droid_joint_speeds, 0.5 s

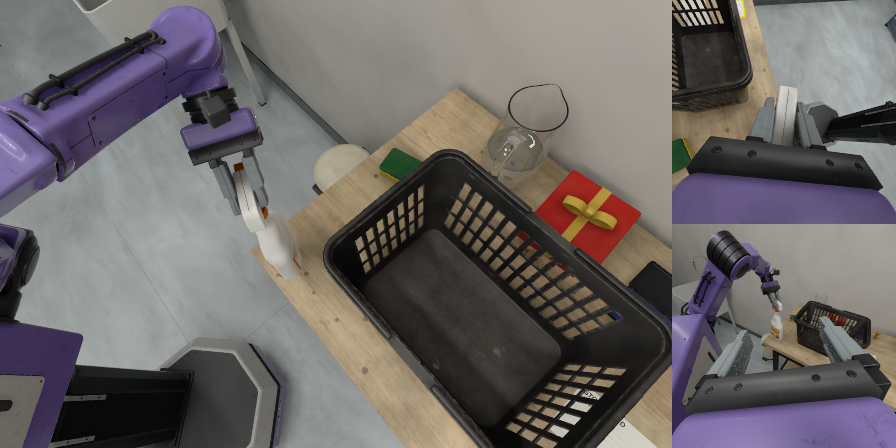R joints 138 83 92 130 137 55 -46, 327 -110 537, 26 94 -22, 95 -21 23, 94. L joints 144 -15 -62 110 117 -132 87, 423 361 317, 26 -66 -71, -93 -38 0, 28. Torso joints 826. Camera 624 129 813, -13 37 -92, 99 9 -11

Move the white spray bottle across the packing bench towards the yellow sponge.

[0.00, 0.00, 0.00, 0.01, 0.00, -0.01, 0.00, 0.00, -0.33, 0.65, 0.21, -1.03, -0.07, -0.19, 0.11, 0.91, 0.002]
